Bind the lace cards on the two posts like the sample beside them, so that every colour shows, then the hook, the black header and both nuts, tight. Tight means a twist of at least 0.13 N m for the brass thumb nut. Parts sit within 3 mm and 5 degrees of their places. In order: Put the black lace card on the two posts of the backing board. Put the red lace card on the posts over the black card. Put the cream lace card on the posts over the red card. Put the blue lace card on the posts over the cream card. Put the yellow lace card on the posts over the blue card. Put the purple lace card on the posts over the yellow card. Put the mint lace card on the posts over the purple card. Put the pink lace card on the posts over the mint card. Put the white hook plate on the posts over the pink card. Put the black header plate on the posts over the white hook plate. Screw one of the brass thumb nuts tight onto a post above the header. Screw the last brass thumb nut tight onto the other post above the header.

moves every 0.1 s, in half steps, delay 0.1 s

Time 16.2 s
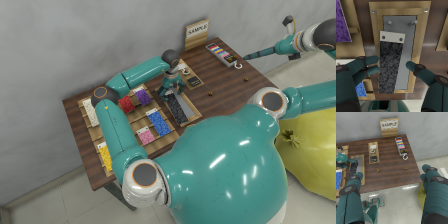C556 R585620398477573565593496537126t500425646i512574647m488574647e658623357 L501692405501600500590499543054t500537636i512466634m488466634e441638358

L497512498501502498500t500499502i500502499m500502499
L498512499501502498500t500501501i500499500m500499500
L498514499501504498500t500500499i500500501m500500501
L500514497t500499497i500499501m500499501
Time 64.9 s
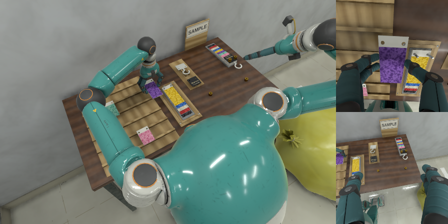C556 R586620398477573565593496537126t500425646i512574647m488574647e658623357 L482682411499600499587501550052t500535645i512466646m488466646e435632355

L605502493
L591506495
L570512497
L537518497
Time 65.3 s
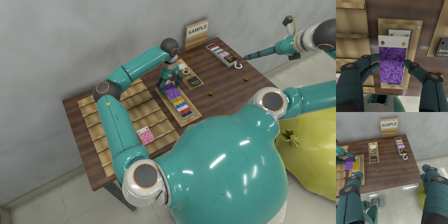C556 R586620398477573565593496537126t500425646i512574647m488574647e658623357 L502684410499600499587502550052t500535645i512466646m488466646e447632361

L511520498
L500512500
hold
hold
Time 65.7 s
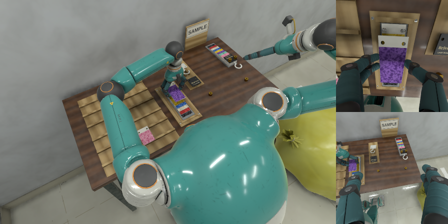C556 R585620398477573565593496537126t500425646i512574647m488574647e658623357 L503686409499600499587501550052t500535645i512466646m488466646e447634361

L492502511
L486504522
L485504524
L489504519
L494506511
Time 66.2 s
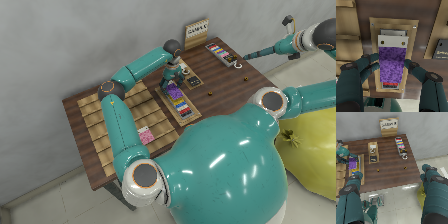C556 R585620398477573565593496537126t500425646i512574647m488574647e658623357 L501687414499600499587501550052t500535645i512466646m488466646e448634362

L498508503
L500510500
L500514500
L501518498
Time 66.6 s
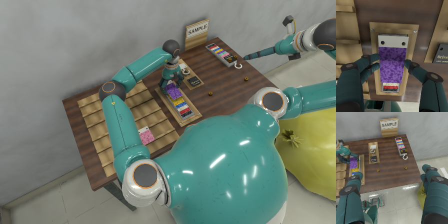C556 R585620398477573565593496537126t500425646i512574647m488574647e658623357 L500689414499600499587501550052t500535645i512466646m488466646e448635362

L501518498
L500512500
hold
hold
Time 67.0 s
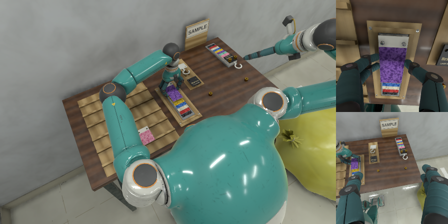C556 R585620398477573565593496537126t500425646i512574647m488574647e658623357 L500692414499600499587501550052t500535645i512466646m488466646e448637362

hold
L500508500t500496500i500503500m500503500
L500516500t500499500i500501500m500501500
L500516500t500501500i500498500m500498500
L500510500t500503500i500497500m500497500
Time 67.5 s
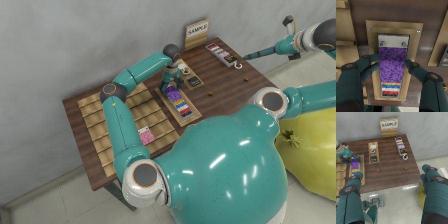C556 R585620398477573565593496537126t500425646i512574647m488574647e658623357 L500694414499600499587501550053t500536646i512466647m488466647e448638362

Lt500504500i500496500m500496500
L500498500t500504500i500496500m500496500
L500486500
L500472500
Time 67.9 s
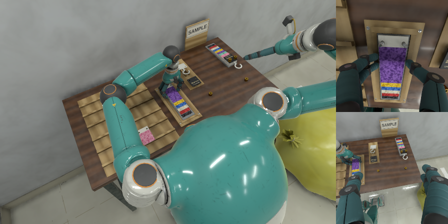C556 R585620398477573565593496537126t500425646i512574647m488574647e658623357 L500694414499600499587501550061t500540646i512462646m488462647e448638362

L492454497
L478444493m500499500
L447460484
L417482474
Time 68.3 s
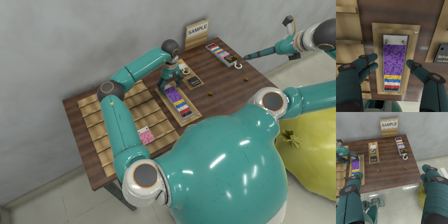C556 R586620398477573565593496537126t500425646i512574647m488574647e658623357 L497685413499600500587501550063t500541646i512461646m488461647e443633359

L402496468
L401500466500502500500
L402500468
L402500468
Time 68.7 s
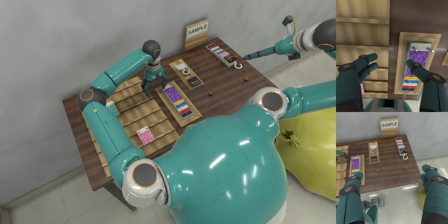C556 R585620398477573565593496538126t500425646i512574647m488574647e658623357 L476683407499600500587501549063t500541646i512461646m488460647e427633348

L402500468
L401500469
L403500470
L402502468
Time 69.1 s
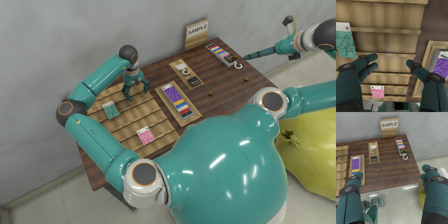C556 R585620398477573565593496538126t500425646i512574647m488574647e658623357 L454683400499600500587501549063t500541646i512461646m488460647e415633335

L402502468500502500500
L404500469
L411506472
L423514476
